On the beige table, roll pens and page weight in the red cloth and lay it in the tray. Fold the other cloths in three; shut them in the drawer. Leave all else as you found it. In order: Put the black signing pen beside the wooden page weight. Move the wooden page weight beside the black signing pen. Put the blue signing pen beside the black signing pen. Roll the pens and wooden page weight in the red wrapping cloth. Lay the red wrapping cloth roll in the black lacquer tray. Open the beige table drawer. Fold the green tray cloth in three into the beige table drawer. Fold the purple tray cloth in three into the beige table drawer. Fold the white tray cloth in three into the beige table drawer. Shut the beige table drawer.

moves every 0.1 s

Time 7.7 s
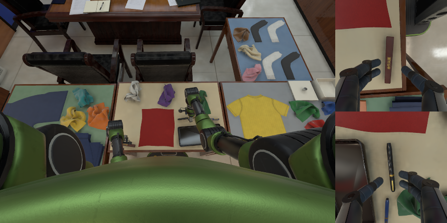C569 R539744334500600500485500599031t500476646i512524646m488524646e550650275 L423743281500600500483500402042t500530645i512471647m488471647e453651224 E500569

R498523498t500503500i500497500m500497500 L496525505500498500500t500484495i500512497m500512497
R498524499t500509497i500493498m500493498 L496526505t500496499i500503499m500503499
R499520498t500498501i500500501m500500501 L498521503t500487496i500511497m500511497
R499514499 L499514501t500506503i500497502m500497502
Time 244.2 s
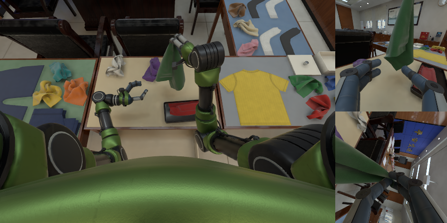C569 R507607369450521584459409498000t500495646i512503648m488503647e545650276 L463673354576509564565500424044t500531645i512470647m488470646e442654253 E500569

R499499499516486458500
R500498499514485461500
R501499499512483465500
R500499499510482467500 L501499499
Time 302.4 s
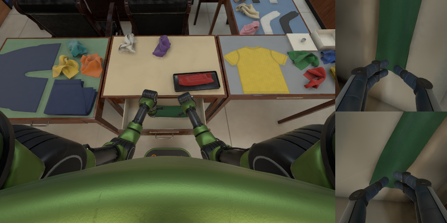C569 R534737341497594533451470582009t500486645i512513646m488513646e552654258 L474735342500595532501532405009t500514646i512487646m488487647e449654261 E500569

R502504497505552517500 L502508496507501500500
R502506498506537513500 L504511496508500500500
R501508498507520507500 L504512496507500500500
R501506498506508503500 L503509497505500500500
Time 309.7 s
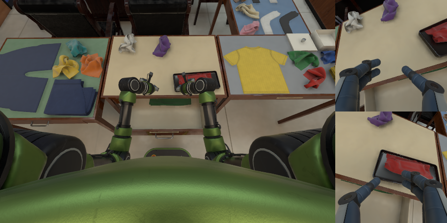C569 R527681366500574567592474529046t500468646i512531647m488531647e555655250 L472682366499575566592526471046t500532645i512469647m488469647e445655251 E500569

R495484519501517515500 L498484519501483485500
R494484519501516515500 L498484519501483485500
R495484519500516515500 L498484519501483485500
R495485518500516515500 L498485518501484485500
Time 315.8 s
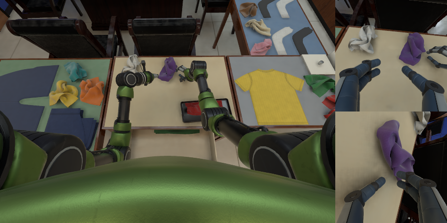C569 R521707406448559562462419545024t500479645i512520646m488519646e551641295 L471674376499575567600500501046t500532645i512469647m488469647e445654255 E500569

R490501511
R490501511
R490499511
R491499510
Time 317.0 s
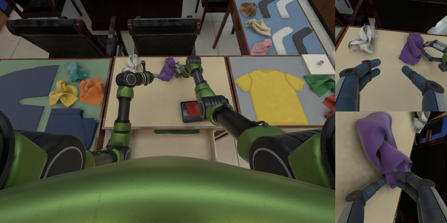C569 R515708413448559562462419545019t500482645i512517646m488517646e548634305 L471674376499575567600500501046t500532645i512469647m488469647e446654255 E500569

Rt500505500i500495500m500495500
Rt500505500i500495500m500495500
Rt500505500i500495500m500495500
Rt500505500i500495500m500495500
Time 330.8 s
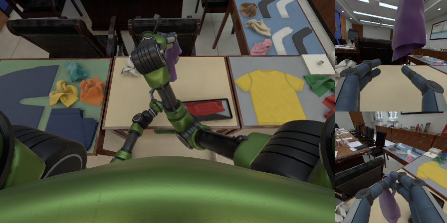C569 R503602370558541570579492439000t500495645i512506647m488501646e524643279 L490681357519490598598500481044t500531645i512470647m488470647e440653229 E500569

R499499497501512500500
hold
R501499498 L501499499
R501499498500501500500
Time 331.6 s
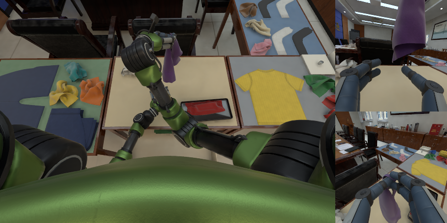C569 R503602369566541564572492431000t500495645i512506647m488501646e521641281 L490680357517490598598500483044t500531645i512470647m488470647e440653230 E500569

R502500499 L502499499
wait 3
L500499499
hold
hold
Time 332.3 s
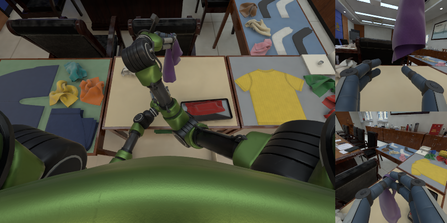C569 R503603370566541564572492431000t500495645i512506647m488501646e521642281 L491680357517490598598500482044t500531645i512470647m488470647e439653230 E500569

hold
L501499499
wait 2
L504498503500498500500t500507500i500493500m500493500
L508496507499496500500
L511495510498494500500
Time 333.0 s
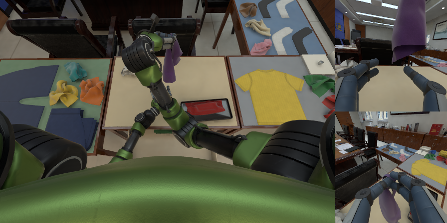C569 R503603370566541564572492431000t500495645i512506647m488501646e521642281 L492680359515490598599500485055t500537646i512465647m488465647e439653231 E500569

L512495510498494500500
L512495510498494500500
L512495510498494500500
L512494511498494501500
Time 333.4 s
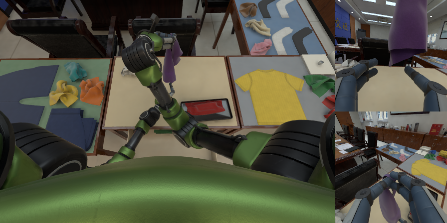C569 R503603370566541564572492431000t500495645i512506647m488501646e521642281 L495678363508493599600499492057t500538645i512463647m488463647e439654234 E500569

L512495510497494501500
hold
hold
L502499500
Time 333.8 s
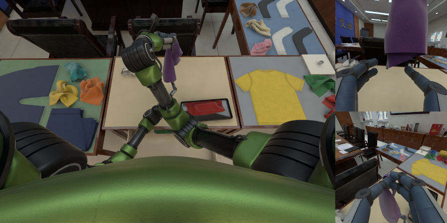C569 R503603369566541564572492431000t500495645i512506647m488501646e521642280 L498677365503495600600500497057t500538645i512463647m488463647e440654237 E500569

hold
hold
hold
L499503502t500499500i500501500m500501500
L497506506t500495500i500504500m500504500
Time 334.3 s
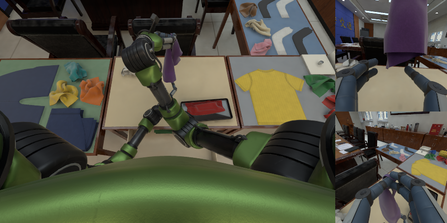C569 R503603369566541564572492431000t500495645i512506647m488501646e521642281 L498678366504495600600500496057t500537645i512464647m488464647e440654237 E500569

L497506509t500497500m500503500
L497503511t500497500m500503500
L498500513t500491498i500507499m500507499
L499499513t500497500i500502500m500502500
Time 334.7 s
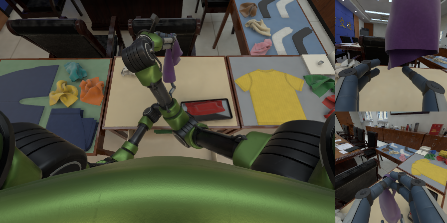C569 R503603369566541564572492431000t500495645i512506647m488501646e521642281 L497679370504495600600500496044t500530645i512469646m488469646e442654240 E500569

L499499513t500501500
L499499512i500498500
L499499509
hold
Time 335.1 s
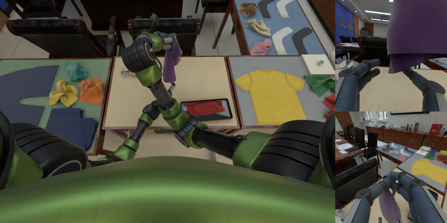C569 R503603369566541564572492431000t500495645i512506647m488501646e521642280 L496679373504495600600500496047t500533645i512468646m488469647e443655243 E500569

hold
Lt500496500i500504500m500504500
Li500505500m500505500
Lt500496500m500505500
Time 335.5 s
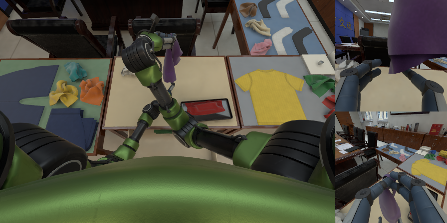C569 R503603369566541564572492431000t500495645i512506647m488501646e521642281 L496679374504495600600500496041t500530645i512472646m488472647e443655243 E500569

Lt500496500i500505500m500505500
Lt500496500i500505500m500505500
Lt500496500m500505500
Lt500496500i500505500m500505500
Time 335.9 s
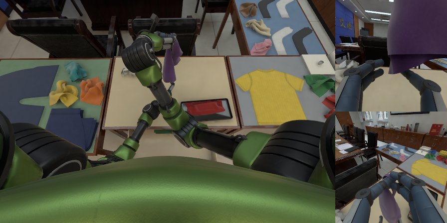C569 R503603369566541564572492431000t500495645i512506647m488501646e521642280 L496679374504495600600500496031t500525645i512477646m488478647e443655243 E500569

Lt500496500i500504500m500505500
Lt500496500i500504500m500505500
Lt500496500i500504500m500505500
Lt500496500i500504500m500505500
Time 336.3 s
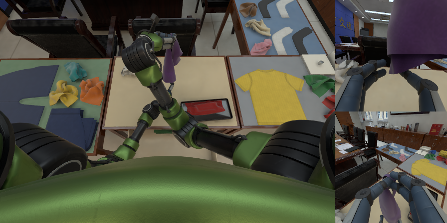C569 R503603369566541564572492431000t500495645i512506647m488501646e521642280 L496679374504495600600500496021t500520645i512482646m488483647e443655243 E500569

Lt500496500i500504500m500505500
Lt500496500i500504500m500505500
Lt500496500i500504500m500505500
Lt500496500i500505500m500505500
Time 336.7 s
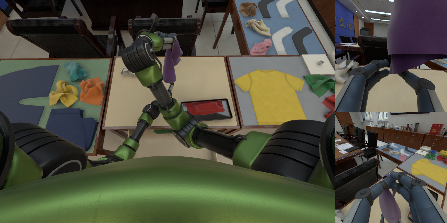C569 R503603369566541564572492431000t500495645i512506647m488501646e521642280 L496679374504495600600500496011t500515645i512486646m488489647e443655243 E500569

Lt500496500i500505500m500505500
Lt500496500i500505500m500505500
Lt500496500i500505500m500505500
Lt500496500i500505500
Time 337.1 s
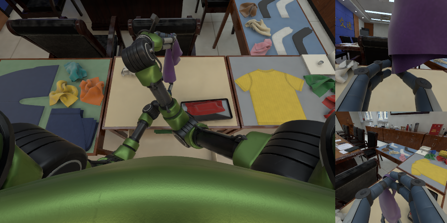C569 R503603369566541564572492431000t500495645i512506647m488501646e521642280 L496679374504495600600500496000t500511645i512492647m488495647e443655243 E500569

Lt500496500i500505500m500504500
Lt500496500i500505500m500505500
Lt500495500i500505500
Lt500494500i500506500
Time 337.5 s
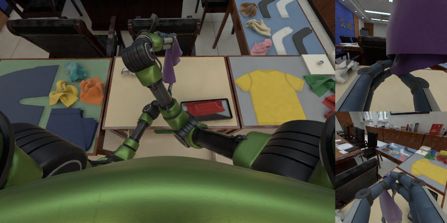C569 R503603369566541564572492431000t500495645i512505647m488501646e521642280 L496679374504495600600500496000t500509646i512495648m488497648e443655243 E500569

Lt500494499i500505499
Lt500493497i500506497m500507497
Lt500488494i500511495m500511495
Lt500484492i500514493m500514493
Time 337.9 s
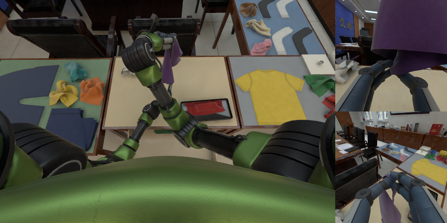C569 R503603369566541564572492431000t500495645i512505647m488501646e521642280 L496679374504495600600500496000t500507646i512496648m488498648e443655243 E500569

hold
hold
Lm500512494
hold
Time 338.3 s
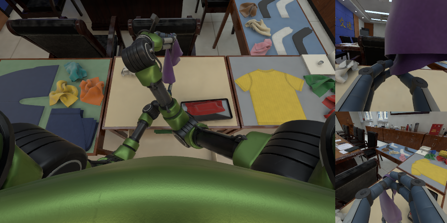C569 R503603369566541564572492431000t500495645i512505647m488501646e521642280 L496679374504495600600500496000t500507646i512496648m488498648e443655243 E500569

hold
hold
hold
hold
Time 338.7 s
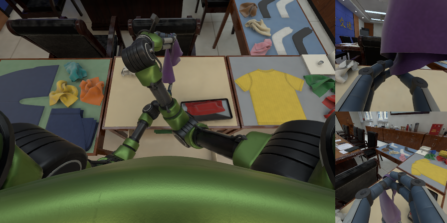C569 R503603369566541564572492431000t500495645i512505647m488501646e521642280 L496679374504495600600500496000t500507646i512496648m488498648e443655243 E500569

hold
hold
hold
hold
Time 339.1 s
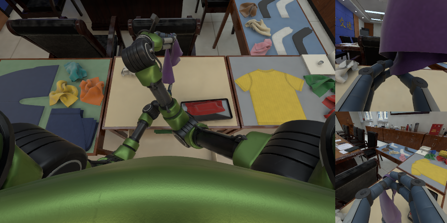C569 R503603369566541564572492431000t500495645i512505647m488501646e521642280 L496679374504495600600500496000t500507646i512496648m488498648e443655243 E500569

R502500499500499500500 L500498499500500501500
R506502499500494501500 L496493499500501506500
R511504499500488501500 L490487498499502511500
R514505499500483501500 L486483498498503515500
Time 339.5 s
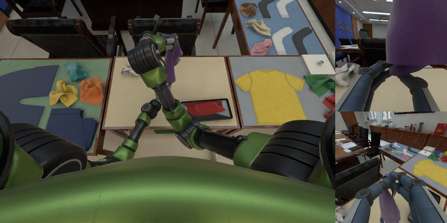C569 R505604370560541568577492437000t500495645i512505647m488501646e524643279 L494676373506496600600507495000t500507646i512496648m488498648e443655242 E500569

R516505499500481501500 L483482498498503517500
R517506499500481500500 L482481499498503518500
R517506499500481501500 L482482499498502519500
R516506499500481501500 L482481499497502519500
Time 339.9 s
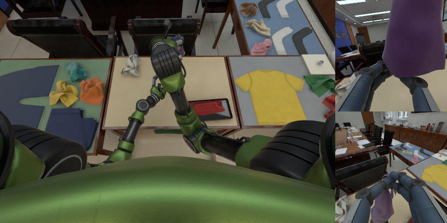C569 R510606370544542580589493455000t500496645i512505647m488501646e533648275 L489670373510500600596527491000t500507646i512496648m488498648e442654238 E500569

R516506499500481501500 L482481498497502519500
R516506500500481501500 L481481498497503518500
R517506500500481500500 L482482498497503518500
R517506499500481501500 L483481499498503518500
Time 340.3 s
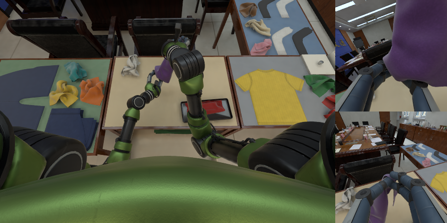C569 R514608371525542587597493475000t500496645i512505647m488501646e542651271 L483665373513505599588546486000t500507646i512496648m488498648e442654236 E500569

R516507499500481501500 L484479499498502519500
R515508499500484501500 L485476499498502520500
R515509499500486501500 L487474498498501520500
R514510499500489501500 L488473498498500520500
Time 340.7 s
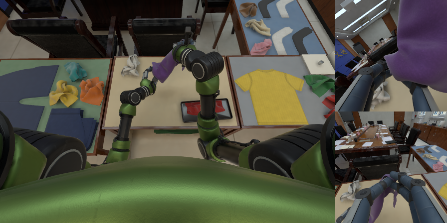C569 R519611371509542590600494493000t500496645i512506647m488501646e548652267 L478657373514510599575564483000t500507646i512496648m488498648e443654236 E500569

R514511498500489501500 L489472498498500521500
R513512498500490501500 L490471499498500521500
R514512498501490500500 L491470499498500521500
R514512499501490500500 L491470498498500521500
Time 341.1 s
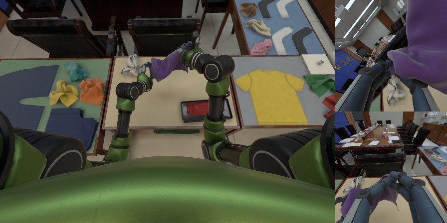C569 R523615371498542591600495505000t500496645i512506647m488501646e552653263 L475648373511515598558579481000t500507646i512496648m488498648e444654240 E500569

R514511499501490501500 L491470498498500521500
R513512498500490501500 L491470498498500521500
R513512498500490501500 L490471498498500521500
R513512498500490501500 L490471498498500521500
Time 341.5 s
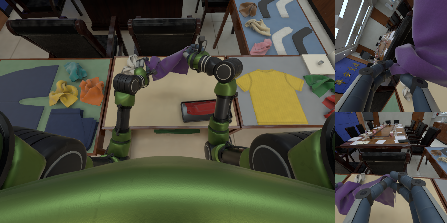C569 R527619370487542590599496517000t500496645i512506647m488501646e554654260 L471639372507520598537590479000t500507646i512496648m488498648e445655247 E500569

R514511499500489501500 L490470498498500520500
R514511499500489501500 L491470498498500520500
R514511499500490500500 L491470498498500520500
R513512498500490500500 L491470498499500521500
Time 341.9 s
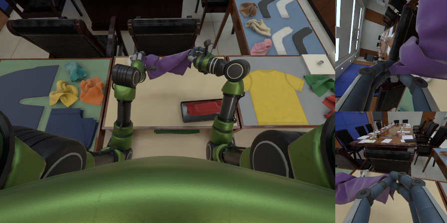C569 R531623370476541588596496528000t500496645i512506647m488501646e556654260 L468629372503523597516596477000t500507646i512496648m488498648e447654256 E500569

R512511498501490501500 L492472498499501520500
R509508498 L494480498499500514500
hold
R501501499500499500500
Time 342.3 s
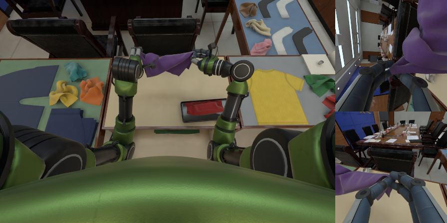C569 R534626370469540586593497535000t500496645i512506647m488501646e557654260 L466623371500524597501597476000t500507646i512496648m488498648e449653262 E500569

L499498499500500501500
R499499499
hold
R500499499
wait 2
L499500499
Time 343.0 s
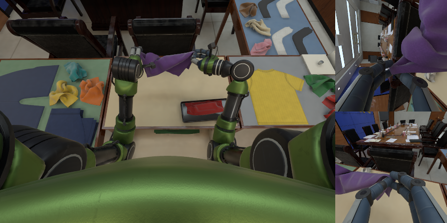C569 R534626370469541586593497535000t500496645i512506647m488501646e557654260 L466623372500524597500597476000t500507646i512496648m488498648e449653263 E500569

R499498499
hold
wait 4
R500500498
Rt500508495i500492496m500496497
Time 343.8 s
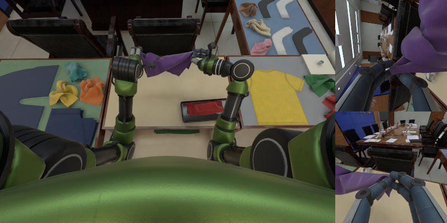C569 R534625370469541586593497535000t500496645i512506647m488501646e557654260 L466623372500524597500597476000t500507646i512496648m488498648e449653263 E500569

Rt500495499i500504499m500508500
Rt500483500i500515499m500519500
Rt500480501i500517500m500520501
Ri500514500
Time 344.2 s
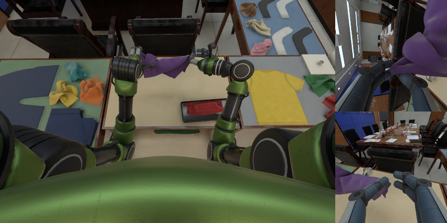C569 R534625370469541586593497535017t500482645i512516646m488516646e557654260 L466623372500524597500597476000t500507646i512496648m488498648e449653263 E500569

Ri500507500
Rt500498500
Rt500499500i500502500m500502500
R505501497t500493500i500507500m500507500
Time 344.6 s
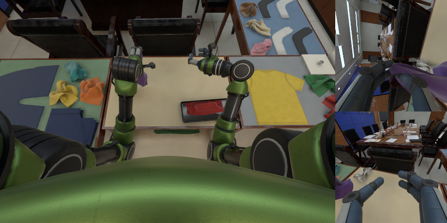C569 R534626370469541586593497535031t500475645i512523646m488523647e557654260 L466623372500524597500597476000t500507646i512496648m488498648e449653263 E500569

R512503495
R517507493t500495500 L503495499501505507500
R518510491 L508490499502512516500
R514514490501498501500 L513485500503519524500
